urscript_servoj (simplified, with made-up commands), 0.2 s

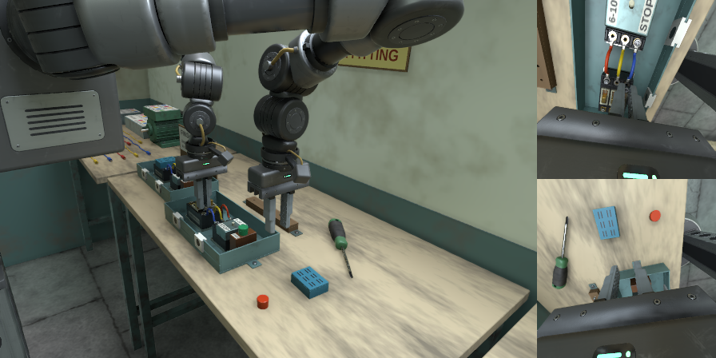R joints 101 41 -124 135 -64 -12 92, 369 -278 937, 0 0 -100, -100 6 0, 26. L joints 90 -11 -113 109 -69 -7 114, 347 -32 897, 0 1 -100, -100 7 0, 8. Torso joints 797. Camera -48 -738 1272, 60 71 -36, 77 -64 2
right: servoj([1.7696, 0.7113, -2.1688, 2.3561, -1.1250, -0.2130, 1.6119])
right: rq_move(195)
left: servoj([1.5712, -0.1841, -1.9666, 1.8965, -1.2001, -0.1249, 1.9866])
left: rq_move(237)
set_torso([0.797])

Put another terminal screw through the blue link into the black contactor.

left: servoj([1.5667, -0.1827, -1.9703, 1.8975, -1.1986, -0.1303, 1.9855])
left: rq_move(255)
